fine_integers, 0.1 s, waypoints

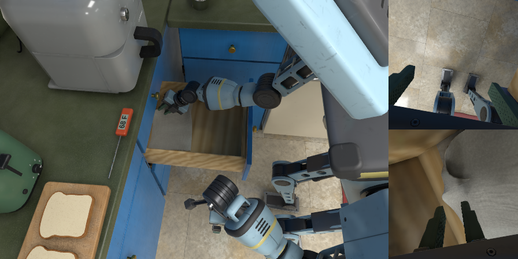R 646 -319 556, 67 -1 -74, -73 14 -67, 24. L 364 135 685, 0 0 -100, 0 -100 0, 110. Camera 376 335 1569, 10 -49 -87, -99 -12 -5
64585,-31924,55567,-16474,18969,-6504,2441,36404,13457,68500,31387,-14,-13,11000

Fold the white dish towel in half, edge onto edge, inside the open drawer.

64527,-31913,55595,-16344,19099,-6467,4521,36444,13430,68550,31410,3,-3,11000
